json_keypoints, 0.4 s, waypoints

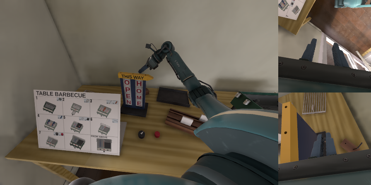R 611 -340 1035, 48 55 -69, 75 -66 0, 8. L 310 288 1213, 1 0 -100, -98 18 -1, 40. Base. Head -29 37. Camera 105 -43 1292, 70 -39 -60, -49 -87 0
{"right": {"points": [554.1, -405.5, 1118.2, 600.6, -330.7, 1035.4, 622.0, -349.3, 1035.5]}, "left": {"points": [308.9, 287.5, 1332.9, 280.1, 293.1, 1212.7, 339.5, 282.5, 1213.1]}, "base": [0.0, 0.0, 0.000], "head": [-0.513, 0.638]}

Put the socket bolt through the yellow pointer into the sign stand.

{"right": {"points": [505.7, -378.9, 1200.7, 539.0, -297.7, 1118.2, 556.5, -307.4, 1118.2]}, "left": {"points": [308.8, 287.6, 1332.7, 280.1, 293.2, 1212.5, 339.5, 282.5, 1213.0]}, "base": [0.0, -0.3, 0.000], "head": [-0.512, 0.637]}
